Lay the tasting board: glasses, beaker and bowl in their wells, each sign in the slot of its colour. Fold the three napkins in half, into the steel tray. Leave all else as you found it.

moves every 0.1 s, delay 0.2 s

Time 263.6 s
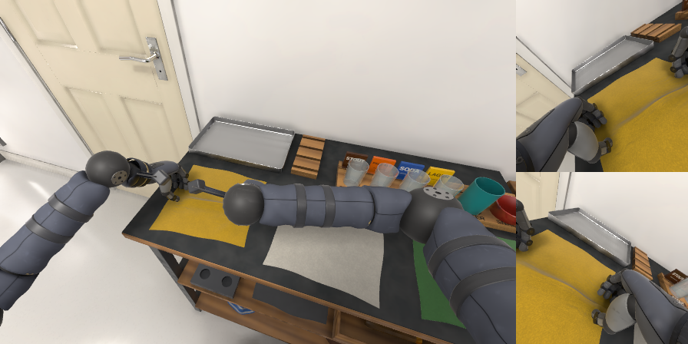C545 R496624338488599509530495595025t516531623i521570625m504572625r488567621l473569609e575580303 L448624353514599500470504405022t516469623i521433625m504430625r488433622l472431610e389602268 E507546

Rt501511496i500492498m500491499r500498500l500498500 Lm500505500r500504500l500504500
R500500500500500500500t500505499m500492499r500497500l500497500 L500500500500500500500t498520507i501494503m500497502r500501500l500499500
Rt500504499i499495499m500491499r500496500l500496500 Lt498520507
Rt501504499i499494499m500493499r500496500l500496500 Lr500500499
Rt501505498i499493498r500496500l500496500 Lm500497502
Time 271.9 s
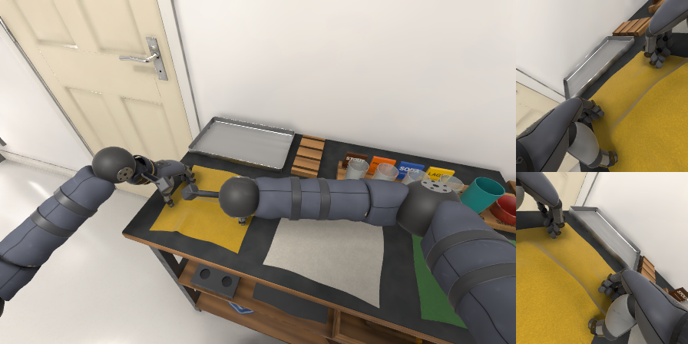C545 R495625338500600501512499599051t515513624i521578626m504580625r488577622l473579609e573577305 L449624353501600501454502411068t515494625i521411626m504411625r488409622l473408608e389599272 E507546

Rt500498500l500505500 Lr500497500
Rt500498501m500502500 Lt500502500
Rt500500501i500499500m500499500r500499500l500499500 Lt500501500m500501500r500503500l500503501
Rt500501501i500499500r500499500 Lt500494500i500503500m500502500r500505500l500505501
Rt500502500m499500500r500496500l500496500 Lt501488500i500506500m500503500l500504500
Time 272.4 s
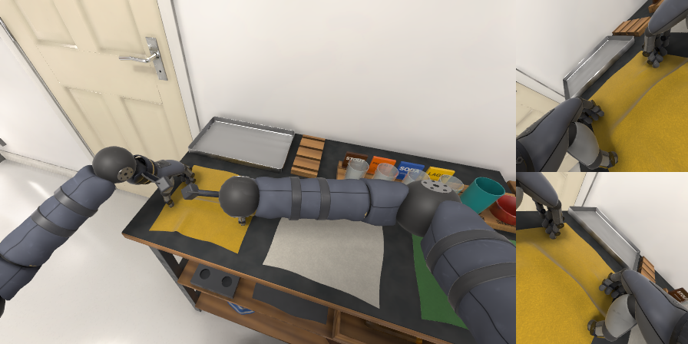C545 R495624338500600502512498599057t515511624i521582626m504583625r487583622l472586609e573577305 L449625353501600501454501411069t515495625i521411626m504411625r488411622l473409609e389599272 E507546

Rt500507499i500497500m500499500r500495500l500495500 Lt501484500i500507500m500504500l500501499
Rt501511499i500496500m500498500 Li500506500m500505500r500502500l499499499
Rt500502500i500499500r500501500l500501500 Lt501484499i500505500m500505500r500503500l499500498
Rt501505500i500498500r500497500l500497500 Lt501485498i500505499m500505499r500504500l499501498
Rt501500500i500499500m500498500r500501500l500501500 Lt501486498i500505499m500505499r500506500l500503498
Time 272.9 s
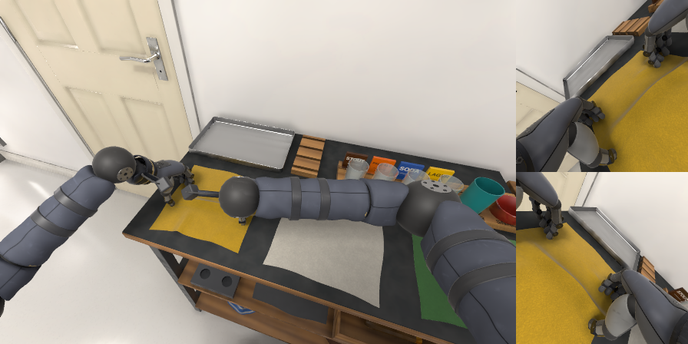C545 R495624338500600502512498599052t515513624i521579626m504581625r488578622l472580609e573577305 L449624353501600501454501411058t515490625i521418626m504415625r488416622l473418611e389599272 E507546

Rt501506500i500497500m500499500r500496500l500496500 Lt501490499m500504500r500505500l500503499
Rt500505500i500499500m500497500r500501500l500501500 Lt500496500i500500501m500502500r500502500l500501500
Rt501506500i500497500m500499500r500496500l500496500 Lt500502501i500497501m500499501r500498500l500498500
Rt501512499i500495499m500498500r500496500 Lt500505500i500496500m500498500r500496500l500496500
Rt500503500i500499500r500497500l500498500 Lt500505500
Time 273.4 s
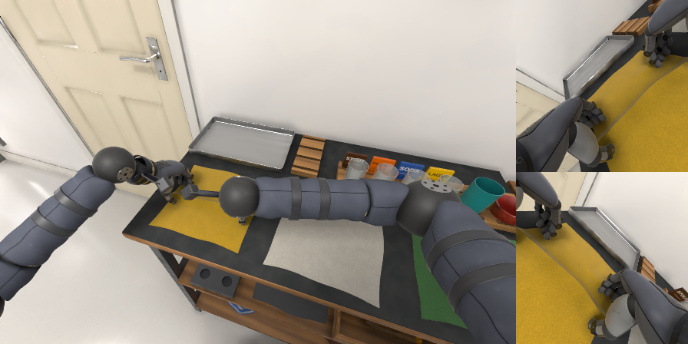C545 R495624338500600502512498599050t515512624i521577626m504578625r488577622l472578609e573577305 L449625353501600501454501411046t515483624i521423625m504421625r488422622l473420609e389599272 E507546

Rt501509500i500497500m500498500r500497500l500497500 Lt500505500i500498500l500498500
R501503502t500502500i500501500m500501500r500502500l500501500 Lt500503500i500501500m500501500r500501500l500501500
Rt500507500i500497500m500499500r500497500l500497500
Rt500503500i500499500r500501500l500501500 L500504500t501503501
Rt500509500i500497500m500498500r500496500l500497500
Rt500502500i500501500m500497500r500502500l500502500 Lt500501501r500503500l500503500
Rt500507500i500498500m500499500r500497500l500497500 L500505500t501495500i500503500m500501500r500506500l500506500
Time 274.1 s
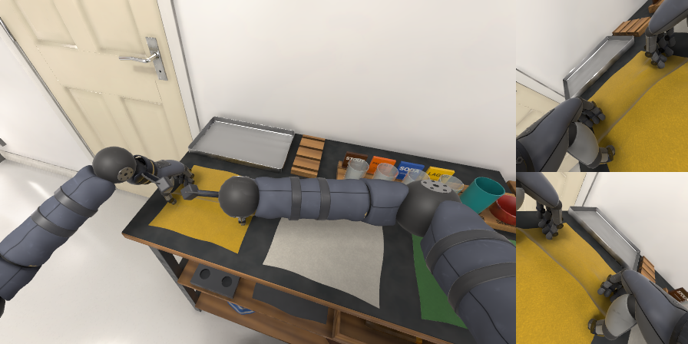C545 R495624338500600501512499599047t515512625i521572625m504576625r488572622l472574609e573577305 L449625353501600501454502411049t515485624i521421625m504420625r488420622l473418609e389599272 E507546

Rt500503500i500500501r500502500l500502500 Lt501489499i500506500m500503500l500505500
Rt501509499i500497500m500499500r500496500l500496500 Lt501485498i500508500m500504500l500503500
Rt501515498i500494499m500497500l500496500 L500504501t501485497i500507499m500504499r500503500l500502500
R501504502t501504499i500497499m500499500r500501500l501500500 Lt500501500i500497500m500500501r500497500l500497500
Rt501508499i500496499m500499500r500496500l501496500 Lt500506501i500497500m500501500r500498500l500498500
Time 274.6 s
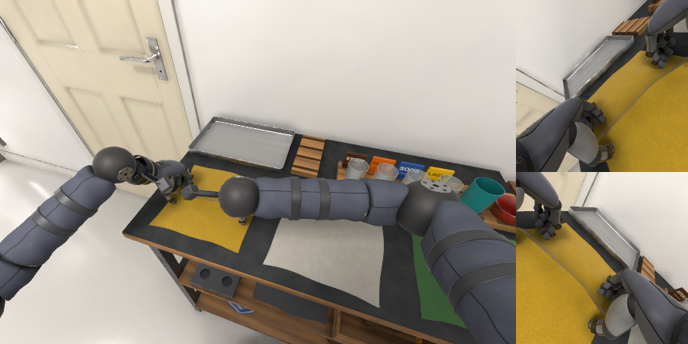C545 R495624338500600502512498599044t515514625i521570626m504574625r488570622l472573609e573577305 L449625353501600501454501411039t515480624i521427625m504424625r488426622l473424609e389599272 E507546

Rt500503500i500501500r500502500l500502500 Lt500510502i500495501m500500501r500498500
Rt501508500i500499500m500499500r500495500l500496500 L500504500t500506501r500503500l500503500
Rt500502500i500504501m500498500r500503500l500503500 Lt500499500i500503500m500501500r500506500l500506500
Rt500508500i500499500m500499500r500497500l500497500 Lt501493499i500507499m500502499r500506500l500506500
Rt500503500i500501500m500501500r500503500l500502500 L499505500t501489498i500508499m500503499
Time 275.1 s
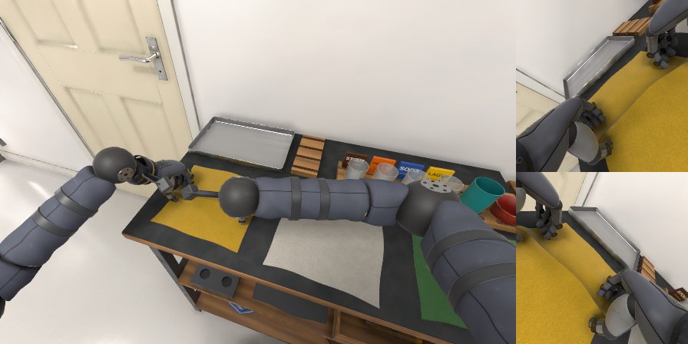C545 R495624338500600501512499599040t515515624i521567625m504572625r487568622l472570610e573577305 L449625353501600502454502411036t515476623i521425625m504426625r488426622l472424609e389600272 E507546

Rt501509500i500497500m500499500r500496500l500496500 Lt501490499r500502500l500502500
Rt501514498i500495499m500497499 L500504501t501494499m500502500r500502500l500502500
Rt500505500i500501500m500499500r500500499l500501500 Lt500499500i500501500r500503500l500503500
Rt501511499i500499500m500499500r500498500l500498500 Lt500502501m500501501r500503500l500503500
Rt500502500i500503501m500501501r500503500l500503500 Lt500502501
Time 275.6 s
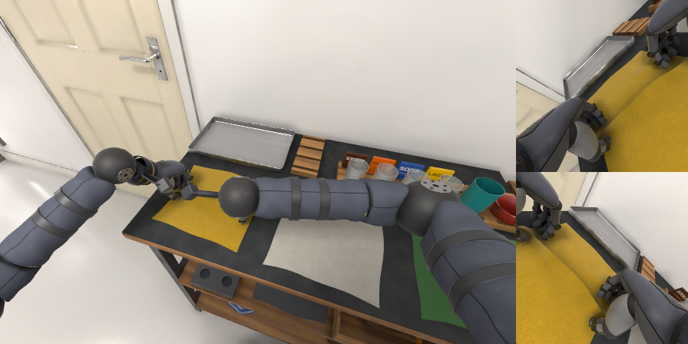C545 R495624338500600501512499599035t515518624i521564625m504570625r487566622l472567610e573577305 L449625353501600502454502411023t516469623i521432624m504429624r488431622l472429609e389600272 E507546

Rt501507499i500498500m500499500r500497500l500497500 L500504501t500504501i500499500r500499500l500499500
Rt501513498i500495499m500498499r500497500 Lt500507502i500498501r500496500l500496500
Rt501518497i500493498m500496499 Lt499508502i500497501r500495500l500495500
R501504502t500503500i500501500m500501500r500503500l500503500 Lt499508502m500499501
R501504502t500505499i500500501m500499500r500498500l500497500 Lt499510501
Rt500498501i500504502m500502501r500502500l500502500 Lt499509501i500500501m500501500r500501500l500501500
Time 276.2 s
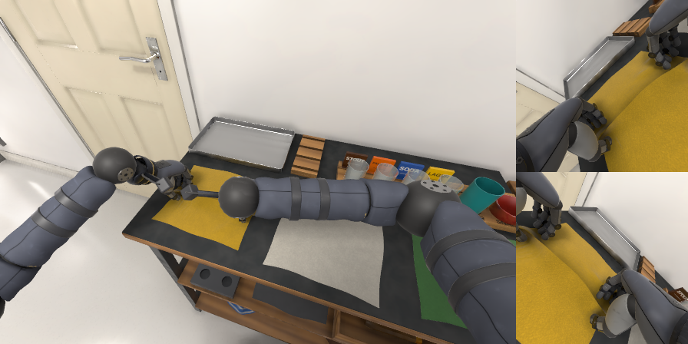C545 R495625338500600502512498599027t515523624i521561624m504568624r487564622l472566610e573577305 L449625353501600502454502411024t516470623i521431625m504430625r488430622l472428609e389600272 E507546

Rt500504500i500499500m500499500r500497500l500497499 L499505499
Rt500502501i500503500m500497501r500502500l501502499 Lt500505501r500504500l500504500
Rt500503500i500497499m500499500r500496500l500496500 Lt501496500i500503499m500501500r500506500l500506500
Rt501509499i500494499m500498500 Lt501490498i500506498m500503499
Rt500501500i500501500r500501500l500501500 Lt501486497i500508498m500504499
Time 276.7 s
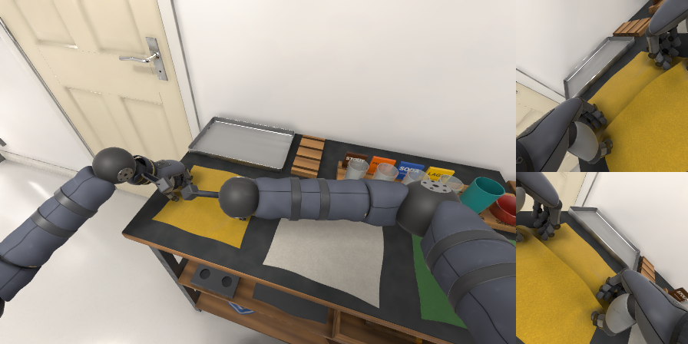C545 R495624338500600502512498599026t515525624i521563625m504568625r487564622l472566609e573577305 L449625353501600502454503411029t515475624i521431626m504431625r488431622l472428609e389600272 E507546

Rt501506499i500501500m500498500r500498500l500498500 L500504501r500502500l501502500
Rt501500500i500504501m500498500r500503500l500503500 Li500504499m500502500r500502500
R501504502t501506499i500498500m500499500r500497500l500497500 Lt501495499i500504499m500502500r500503500l500503500
Rt501512498i500495499m500499499 L500504500m500502500
R501503501t501516496i500492498m500498499r500497500 Lt500498500i500503500r500502500l500503500
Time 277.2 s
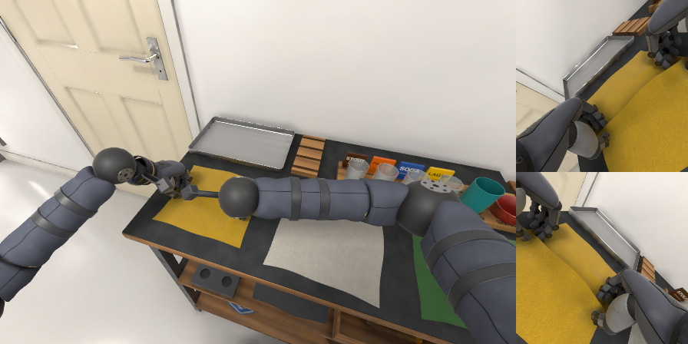C545 R495624338500600502512498599023t515526624i521563625m504565625r487562622l472564609e573577305 L449625353501600502454502411010t516461621i521438624m504435624r488436622l473434609e389600272 E507546

Rt502516496r500498500l501498500 L500504500r500502500
Rt500497501i500506501m500500501r500504500l500504500 Lt500502501i500501501
R500502501t499490503i500508502r500505500l500505500 L499505499t499504502i500499501r500502500l500502500
R500503500i500506502m500503501r500502500l500502500 Lt500502501i500500501m500501501
Rt500499500i500499500m500501500r500496500l500495500 L499505499r500502500l500502500
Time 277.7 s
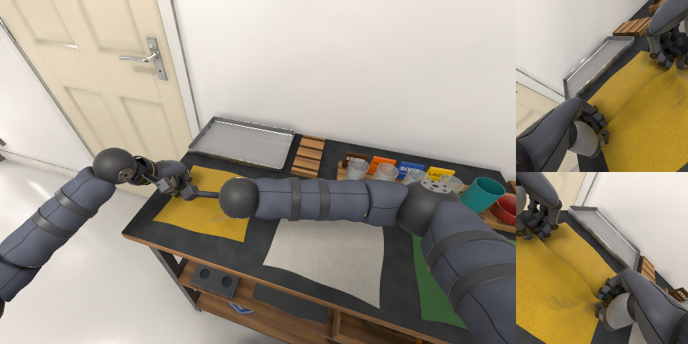C545 R495625338500600502512498599007t516538622i521557624m504563624r487560622l472562609e573577304 L449625353501600502454502411005t516459621i521441624m504437624r488440622l473438609e389600271 E507546

Rt500505499i500495499m500499500r500494500
Rt501509497i500493498m500497499 Lt500502501l500501500
Lt500500501m500502500r500501500l500501500
L499505499t500495499i500503499m500503500
Rt500502500m500499500 Lt500492497i500504498m500504499r500501500l500501500
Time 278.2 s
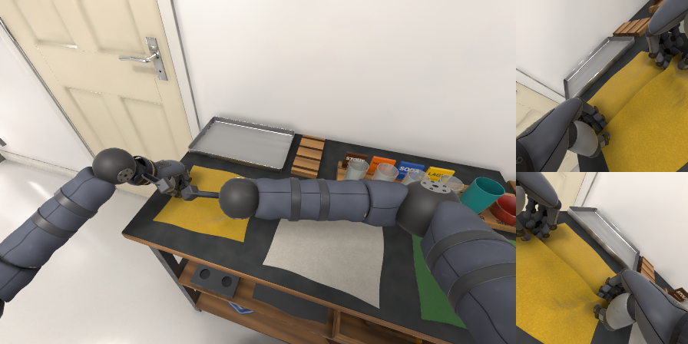C545 R495625338500600503513497599008t516539622i521560625m504563624r487558622l472560609e573577305 L449625353501600502454503411007t516462622i521441624m504438624r488442622l472440609e388600271 E507546

Rl500499500 Lt500492497i500505498r500501500l500501500
Ri499494499m500499500r500499500 Lr500501500l500501500
R500504499t500502500m500498500
Ri499493499l500499500
Rt500504499i500493498m500498500r500498500l500498500
Ri500493498m500497500
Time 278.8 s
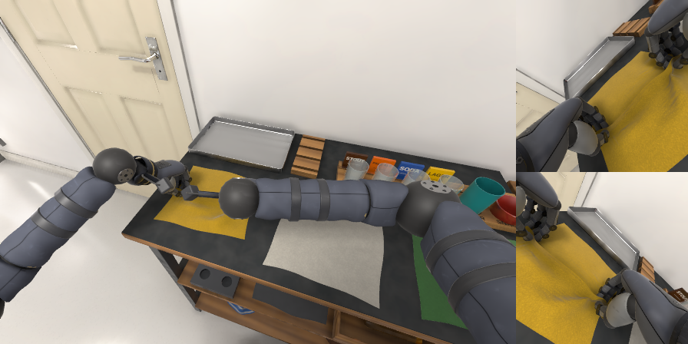C545 R495625339500600503512497599002t516543621i521558625m504561624r487557622l472559609e573577305 L449625353501600502454503411002t516457621i521443624m504438624r488444622l472442609e389600271 E507546

Rr500498500
Rt500505499i500492498m500497499l501499500
Rr500499500
Rr500499500l500499500
Rt500506498i499491497m500497499r500498500l500498500
Rm500496499
Ri499492497m500497499r500499500l500499500 L499505499t500496499i500503500m500504500
R500504500t499501499i500495498m500499499r500503500l500503500 L499504500t500501500i500501500m500503500r500498500l500498500
R501504501t499492501i500502499m500503500r500509500l500506500 L499504501t499508502i500496501m500500501r500495500l500495500
R501503502t498487502i500506500m500504500r500511500l500508500 L500504502t499511503i500494502m500498501r500493500l500493500
R501504503t498486503i500508501m500505501r500509500l500507500 Lt499512502i500492501m500496501r500494500l500494500
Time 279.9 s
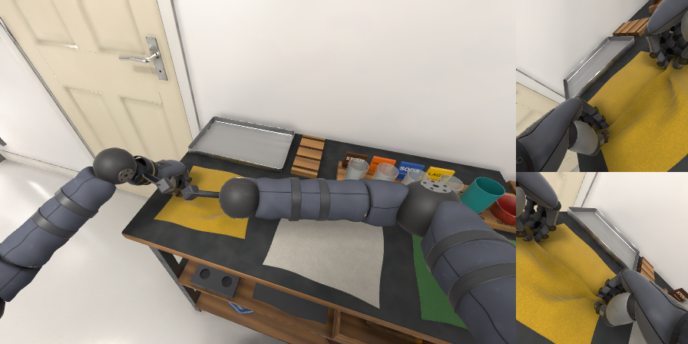C545 R496625339500600503513497599001t517543622i521558625m504559625r487553622l472555609e573577305 L449625353501600502454503411002t516458622i521443624m504439624r488443622l472442609e389600272 E507546

R501504503t499487502i500509501m500506501r500506500l500508500 L500503502t499511502i500491501
R502504503t499485502i500510501m500507501r500504500l500507500 L500504503t499512502i500490501m500494501r500497500l500497500
R502504503t499484502i500509501m500507501r500503500 L500503503t499512502
R501504503t498482502i500510501m500508501r500504500l500504500 L500503502t499512502i500494501m500494501r500498500l500498500
R501504503t498483502m500507501 L500503502t498512502
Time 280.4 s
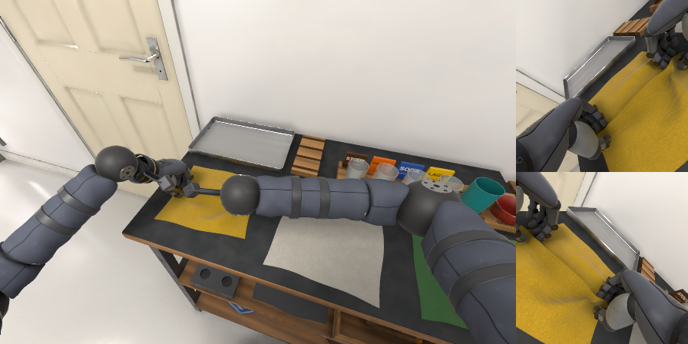C545 R496625340500600503512497599016t516534623i521565625m504565625r487566622l472567609e574577305 L450625355501600502454502411016t516467623i521435625m504436625r488436622l472434609e390600273 E507546

R501505502t497482502i500508500m500507501r500503500l500504500 L500504502t498513502i500496501m499496501r500498500l500498500
R502504502t497483502i500503500r500502500 L500503502t498512501i500501500
R502504502t497482501i500499500m500506500r500503500l500504500 Lt498512501m500499500r500498500l500497500
R502504501t497483501i500497500m500504500l500502500 L499504502t498511500m500501499
R501504501t496483500i500499500m500500499r500504500l500503500 L499503502t498511500m501500499r500498500l500498500
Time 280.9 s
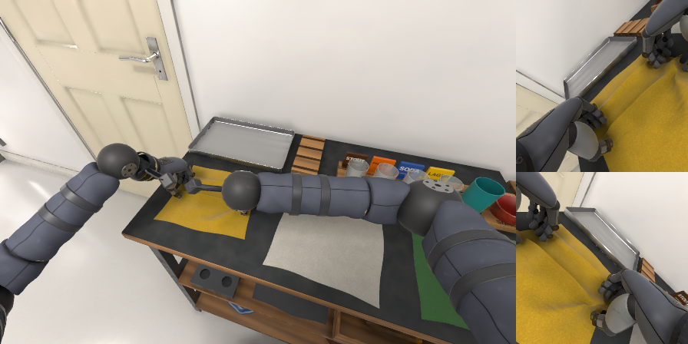C545 R496624342500600502513498599036t516524624i521576626m504574626r487571622l472573609e574576305 L450624356501600502454502411029t516474625i521429626m504430626r488433622l472431609e390600274 E507546

R501504501t496485500m500498500 L500503502
R501504501m500497500 Lt498507500
Rt498497500i500498500m500500499r500496500l500497500 Lt499501500i500502499r500504500l500504500
Rt499509499i500495499m500500499r500494500l500495500 L499502500t500491499i500505499m500502500r500506500l500506500
R500503498t500516498i500493499m500499499 Lt501485498i500507499m500503500
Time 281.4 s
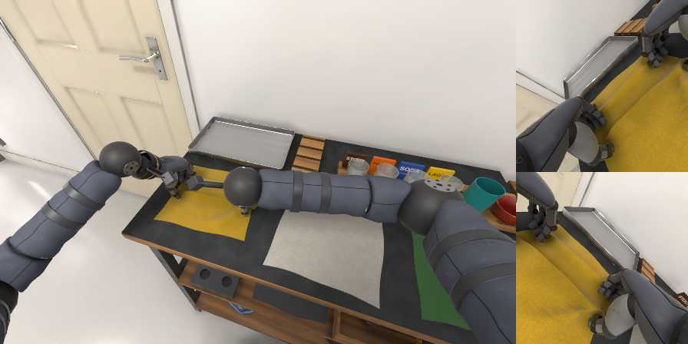C545 R497624344500600502513498599046t516514625i521574626m504575625r487575622l472576609e574576305 L451624357501600501454502411035t515481624i521431626m504431625r488431622l472429609e391600275 E507546

Rt500518498i500493499m500497500 Lt501484497i500506498m500503499
R501503501t500515498l500499500 Li500505499m500503499r500502500l501502500
Rt500508499m500497500r500497500l500497500 Lt500498500i500502500m500503500r500503500l501503500
Ri500499500m500497500r500496500l500496500 Lt499503501i500500501m500502500
Ri500499500r500496500l501496500 Lt499503501r500503500l500502500
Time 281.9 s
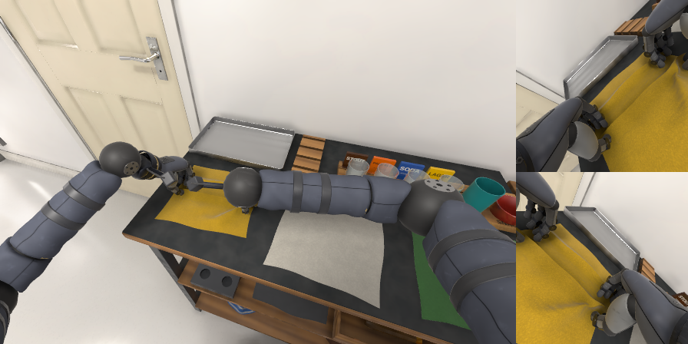C545 R497625343500600502512498599029t516526624i521566625m504573625r487569622l472572609e574576305 L450625357501600501454502411014t516465622i521439623m505433624r488437622l472435609e391600275 E507546

Ri500498500m500498500l501497500 Lt499500501i500501500m500502500l500502500
R501501501t500502500i500499500r500498500 L500499500t500501501i500501500r500502500
R501498501t500501500l500498500 L500496500t500502501i500500501l500502500
R501494501i500501500r500498500 L500492500m499501501r500502500l500502500
R500489500t499499501m500500501l500498500 L500487500t499508501i500491501m499495501r500493500l501492500
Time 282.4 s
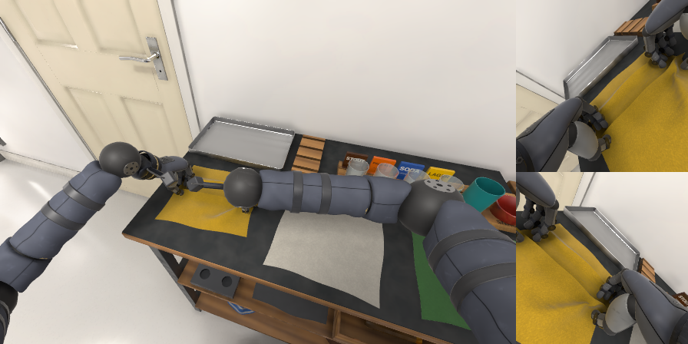C545 R497625343500600502512498599025t516527623i521564624m504570624r487565622l473567609e574576305 L450625357501600501454502411014t516467623i521440624m505436625r488441622l473438609e391600275 E507546

R499487498501500500500t499491501i500510501m500505501r500508500l500510500 L499485497501500500500l500492500
R499491497i500510501l500510500 L499491496m500495500l501492500
Rr500508500l500509500 L499498497r500494500l500495500
Rr500506500l500504500
hold
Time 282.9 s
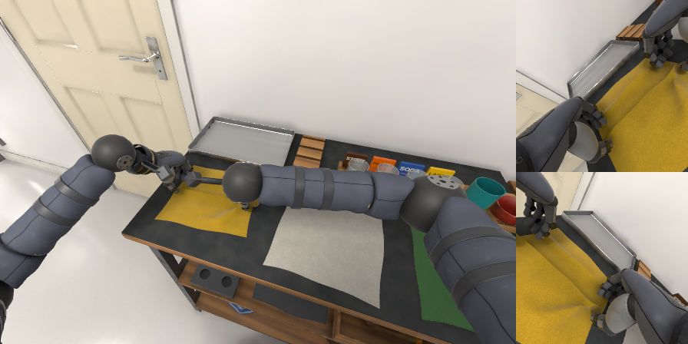C545 R497620343500600503513497599036t515522624i521571625m504573625r487569622l472573610e574574305 L450619356501600502454502411028t515475624i521432626m504431625r488435622l473432609e390598276 E507546

hold
hold
R500502500 L500502500
R500503500 L500503500
R500503500 L500503500
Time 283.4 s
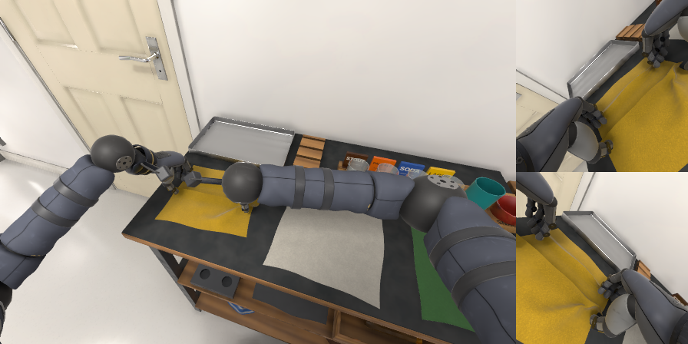C545 R497620343500600503513497599040t515519624i521574625m504574625r487575622l472576610e574574305 L450619355501600502454502411030t515476624i521431626m504430625r488430622l473429609e390598275 E507546

R500502500 L500502500
R500502500 L500503500
R500502500
R500503499 L501501499
R500503497 L500501498
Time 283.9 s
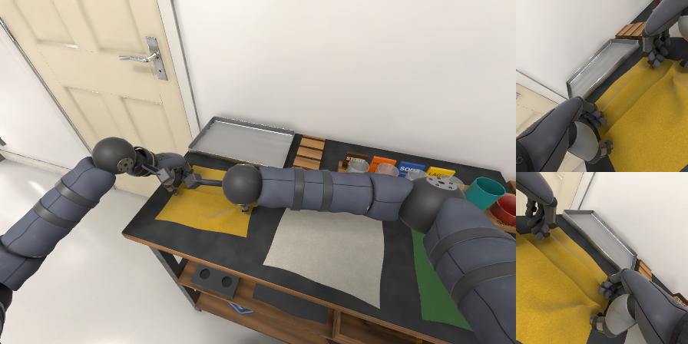C545 R497621343500600503512497599040t515519624i521574625m504574625r487575622l472576610e574575305 L450621356501600502454502411030t515476624i521431626m504430625r488430622l473429609e390599275 E507546

R499502495 L499501496
R498502494 L499501496
R498502493 L499502496
R498502493 L499502496
R498502493 L499502496
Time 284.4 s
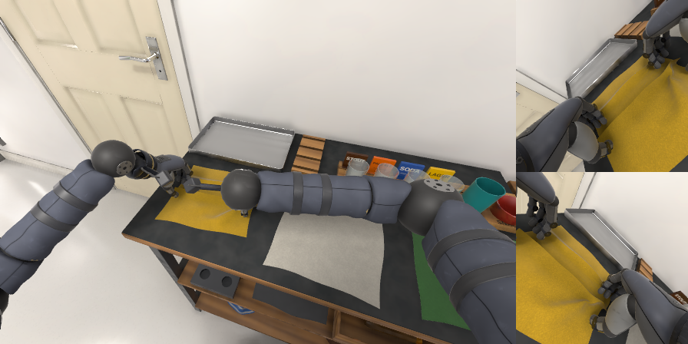C545 R496623341500600503513497599040t515519624i521574625m504574625r487575622l472576610e574576305 L450622354501600502454502411030t515476624i521431626m504430625r488430622l473429609e389599274 E507546

R498503493 L499502496
R498503494 L498502496
R498503494 L498502495
R498503493 L499503495
R498503492 L499503496
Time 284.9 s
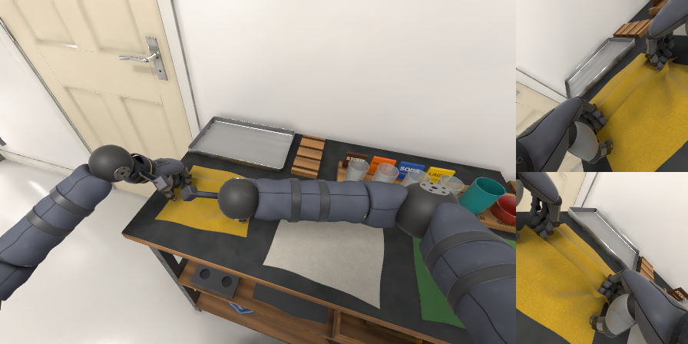C545 R495624337500600503513497599040t515519624i521574625m504574625r487575622l472576610e573578304 L449623352501600502454502411030t515476624i521431626m504430625r488430622l473429609e388599271 E507546

R498504492 L499503496
R498504492t501495501 L499503496
R498504491t501493501 L499502496
R497503491t501490501 L498502496
R497503491t501489502 L498502495
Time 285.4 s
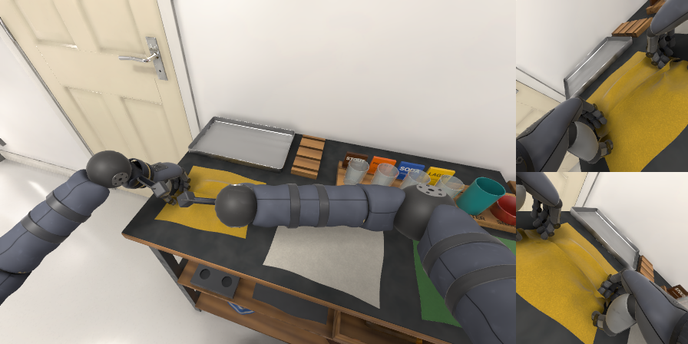C545 R494625334500600503513497599034t514526623i521574625m504574625r487575622l472576610e572579304 L448624350501600502454502411030t515476624i521431626m504430625r488430622l473429609e387598269 E507546

R498503491t501488502 L498503495
R498504491t501488502 L499503495
R497504491t501487501 L499503495t501504501i500500499
R497504491 L498503495t501505501
R497503491t501486501 L498503495t501506501
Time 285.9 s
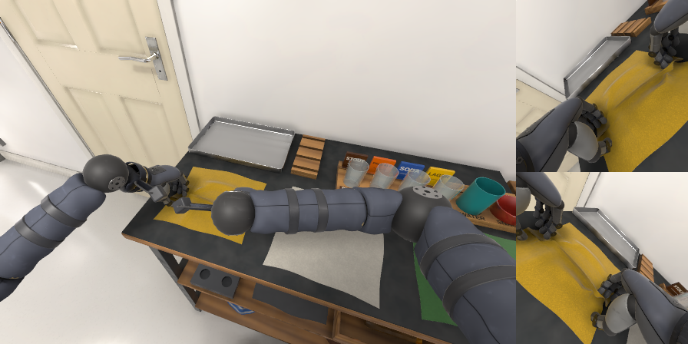C545 R493624330500600503513497599036t515524624i521575625m504574625r487575622l472576610e571580304 L448625348501600502454503411027t514472624i521430626m504430625r488430622l473429609e385598267 E507546

R498503491t501486501 L499503494m500501500
Lt501508502
R499504496 L499504498t501508502
Lt501509502i500500501
R499504498 L499504498
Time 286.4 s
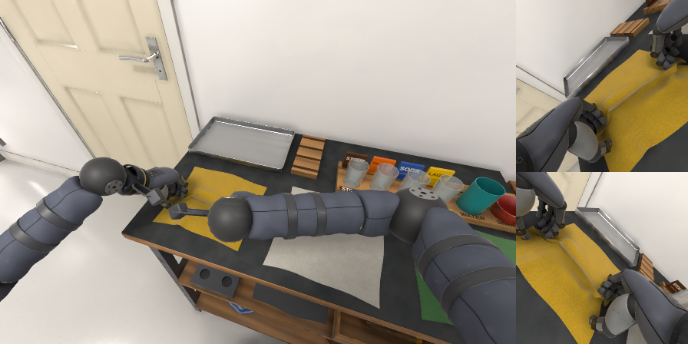C545 R492624328500600503513497599041t516519624i521575625m504574625r487575622l472576610e570580304 L447624346501600503454503411027t515472624i521431625m504430625r488430622l473429609e384597265 E507546

Lt501510502
R499502498 L499502498t501511502
R499500498 L499500498
R499497498501500500500 L499496499501500500500t501511501
R500493498502500499500t500496500 L500492499502500499500
R499490498504500499500t499505500 L499489496503500498500t500500499
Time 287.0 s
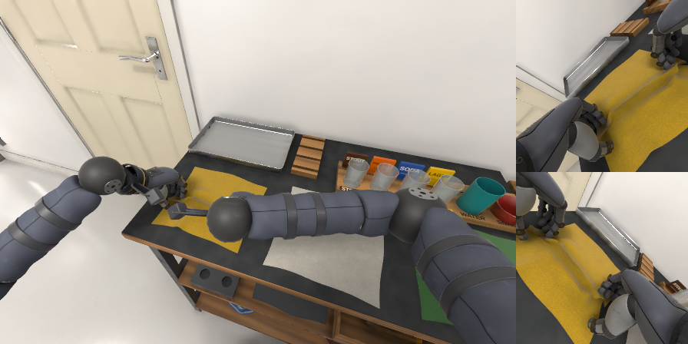C545 R492624327500600502513498599048t516512625i521575625m504574625r487575622l472576610e570580303 L447624345501600502454502411033t516478625i521431626m504431625r488430622l473429609e384597265 E507546

R498489496504500500500t499509500 L498490492503500498500t499494499
R497491493504500500500 L496493489503500498500t499493499
R495495491504499499500t500505499 L495496487504500498500
R495500490504500499500 L495500486504499498500t500497500
R495503490504500499500 L496502487503499498500
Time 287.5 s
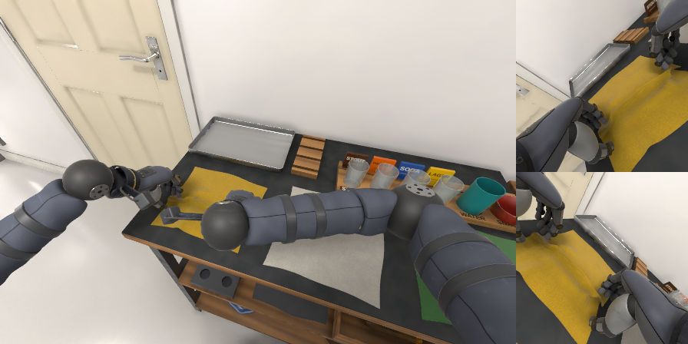C545 R491619325501600509512491599042t515517625i521574625m504574625r487575622l472576610e568579304 L446620342504600508454509412032t515478625i521431626m504431625r488430622l473429609e380594261 E507546

R497507494503500499500 L497506492503500499500t500499500
R499509498503500500500 L498509496502500499500
R500508500e500500500 L500509499501500499500
R500506500 L500506500
L500503500
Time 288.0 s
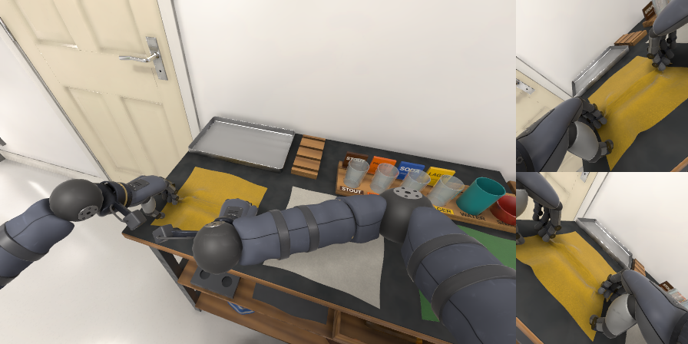C545 R490622322502599516512484598041t515519624i521574625m504574625r487575622l472576610e565581304 L444622338507599513455515412030t515476625i521431626m504431625r488430622l473429609e377592251 E507546

hold
hold
L500501500
R501501500
R501502500 L500501500
R500503500 L500502500
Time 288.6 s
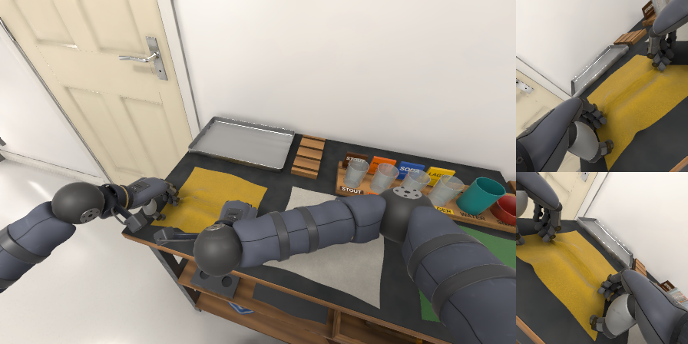C545 R489623322502599516512484598041t515519624i521574625m504574625r487575622l472576610e565580304 L444623338507599513455515412030t515475625i521431626m504431625r488430622l473429609e377592250 E507546

hold
Rt500500501
L500502501t500501500
hold
L500503500
R500503499 L500503499
R500504498 L499502498
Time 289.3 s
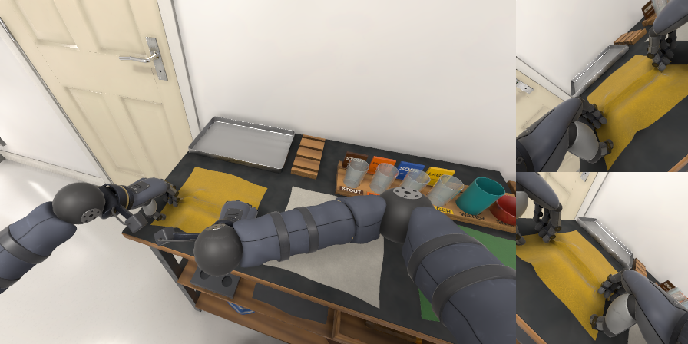C545 R489623322502599515512484598040t515520625i521574625m504574625r487575622l472576610e565581304 L444624338507599513455515412029t515475624i521431626m504431625r488430622l473429609e377593251 E507546

R499503496 L499502497t500502500
R499503496 L499503496
R498503495t500496500 L499503495t500504501
R498503495t500494500 L499502495t501506501
R498503495t500492501 L498503495t501508502
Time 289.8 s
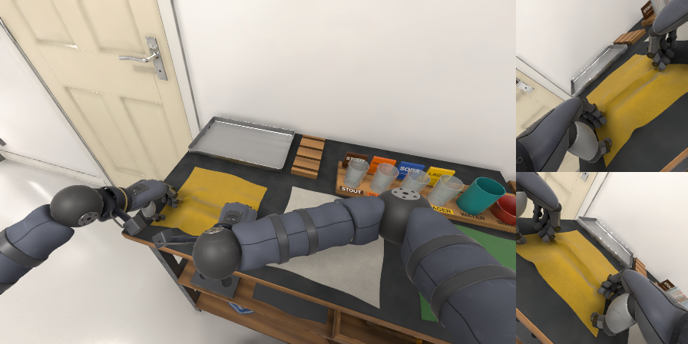C545 R489623321502599516512484598036t515524624i521574625m504574625r487575622l472576610e565581304 L444624336507599514455515412026t514472623i521431626m504431625r488430622l473429609e377592249 E507546

R498503494t501491501 L498503495t501509502
R498503494t501490501 L499503494t501510502
R498504494t501488501 L499504494t501512502
R498504494t501487502 L498504494t501512502
R498504494t501486502 L498504494t501513502
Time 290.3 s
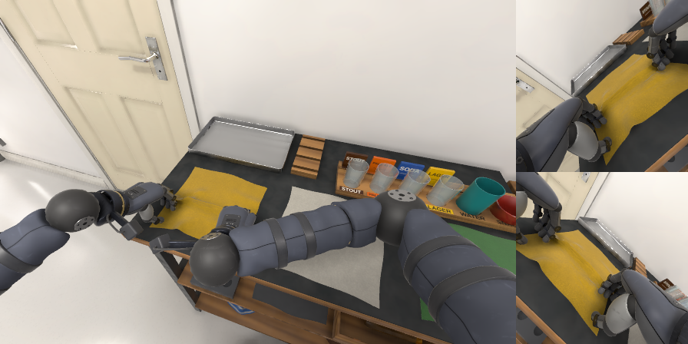C545 R488624319502599516512484598035t515525623i521574625m504574625r487575622l472576610e563582304 L443624334507599514455516412025t515471623i521431626m504431625r488430622l473429609e376591247 E507546

R498504494t501484502 L498504494t501514502
R498505493t501483502 L498504494t501515502
R498505493t501481502 L498504494t501516502
R497504493t501480502 L498505494t501517502
R497505492t501478501 L498505494t501517502
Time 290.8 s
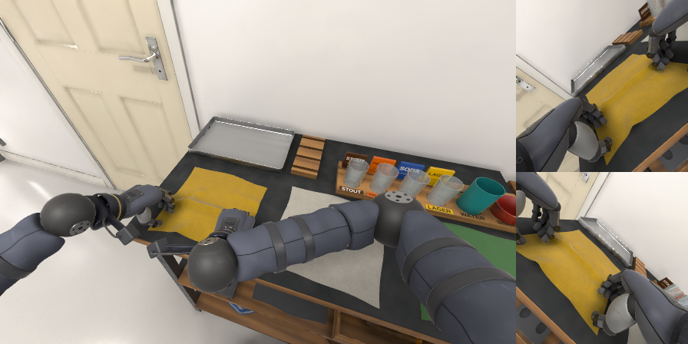C545 R488624317502599516512484598034t515526623i521574625m504574625r487575622l472576610e562583303 L442624332507599514455516412026t515472624i521431626m504431625r488430622l473429609e375590244 E507546

R498505492t502478501 L498505493
R498505492t502478501 L498505493t500518502
R497505492t502478500 L498505493t500519502
R497505492t501478500 L498505493
R497505493t501478500 L498505493t500519502
